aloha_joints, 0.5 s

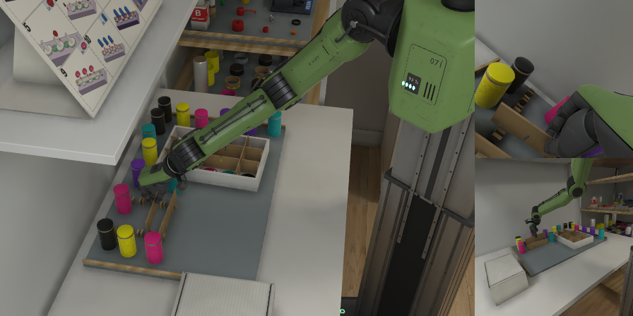R joints 0 36 63 -46 58, 400 -556 102, -7 -9 -99, 57 -82 3, 0, tips 15 39 125, 21 53 125, 4 54 125, -10 40 66. Torso joints 928. Base. Camera 1070 444 1293, -53 -53 -66, -71 70 0
[0.007, 0.631, 1.100, -0.812, 1.019, 0.00, 0.015, 0.039, 0.125, 0.021, 0.053, 0.125, 0.004, 0.054, 0.125, -0.010, 0.040, 0.066, 0.928, 0.000, 0.000, 0.000]

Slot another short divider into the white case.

[-0.136, 0.806, 1.589, -1.225, 1.128, 0.00, 0.015, 0.045, 0.123, 0.021, 0.048, 0.123, 0.004, 0.051, 0.124, -0.010, 0.040, 0.066, 0.928, 0.000, 0.000, 0.000]
